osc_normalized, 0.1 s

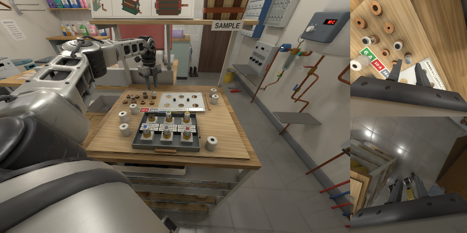R 405 -276 145, 0 0 -100, -24 -97 0, 32. L 511 527 88, 0 0 -100, 98 -18 0, 35. Base. Head 38 41. Camera 106 51 399, 59 46 -66, 61 -79 0

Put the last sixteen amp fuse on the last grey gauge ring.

[0.000, 0.000, 0.000, 0.000, 0.000, 0.000, 0.42, 0.004, -0.005, -0.044, 0.000, 0.000, 0.000, 0.36, 0.000, 0.000, 0.000, 0.000, 0.000]
